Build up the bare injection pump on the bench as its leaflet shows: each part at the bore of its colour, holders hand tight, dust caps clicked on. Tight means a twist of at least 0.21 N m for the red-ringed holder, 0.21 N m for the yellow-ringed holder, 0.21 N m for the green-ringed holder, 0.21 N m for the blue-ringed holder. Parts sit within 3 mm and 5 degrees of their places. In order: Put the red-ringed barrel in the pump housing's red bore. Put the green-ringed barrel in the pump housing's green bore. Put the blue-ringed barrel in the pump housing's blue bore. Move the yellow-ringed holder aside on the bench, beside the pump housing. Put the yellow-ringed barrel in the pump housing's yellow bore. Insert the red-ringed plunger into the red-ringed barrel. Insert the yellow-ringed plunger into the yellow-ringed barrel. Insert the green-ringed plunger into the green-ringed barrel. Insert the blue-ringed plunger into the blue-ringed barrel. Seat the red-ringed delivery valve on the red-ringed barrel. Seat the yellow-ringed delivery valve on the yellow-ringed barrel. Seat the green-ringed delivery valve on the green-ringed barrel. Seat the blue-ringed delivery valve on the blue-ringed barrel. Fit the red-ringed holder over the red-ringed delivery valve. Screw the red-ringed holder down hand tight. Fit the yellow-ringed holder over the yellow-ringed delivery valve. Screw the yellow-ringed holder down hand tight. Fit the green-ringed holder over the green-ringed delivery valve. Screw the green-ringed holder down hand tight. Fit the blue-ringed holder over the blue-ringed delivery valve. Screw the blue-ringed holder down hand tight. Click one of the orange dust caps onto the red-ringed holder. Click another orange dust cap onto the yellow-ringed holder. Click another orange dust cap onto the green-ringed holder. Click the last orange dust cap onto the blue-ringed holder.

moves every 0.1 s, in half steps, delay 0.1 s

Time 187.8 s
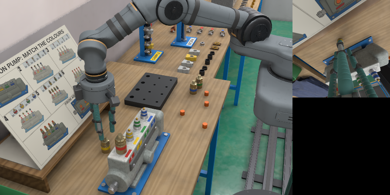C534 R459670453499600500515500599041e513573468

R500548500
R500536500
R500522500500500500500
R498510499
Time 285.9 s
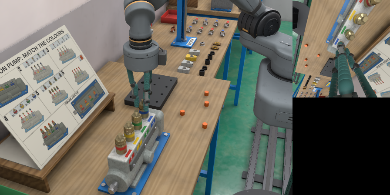C534 R493646455500600500434500425026e542547477

R501500503500608500500e501508503
R502500501500610500500
R502500501500610500500
R502500501500610500500
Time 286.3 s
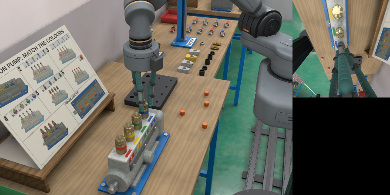C534 R493646455500600500401500484026e542548477

R502500501500612500500e503510503
R502500501500612500500
R502500501500610500500
R502500501500610500500
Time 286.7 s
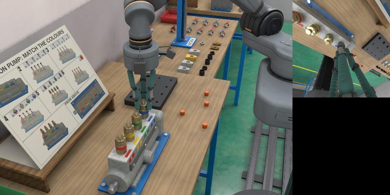C534 R493646455500600500422500562026e543549477

R502500501500610500500
R502500501500612500500
R502500501500612500500
R502500501500610500500
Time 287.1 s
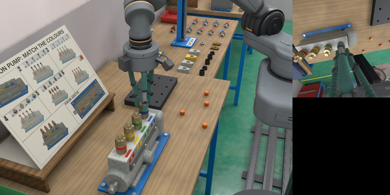C534 R493646455500600500504500600026e543550477

R502500501500610500500
R502500501500612500500
R502500501500612500500
R500500500500610500500
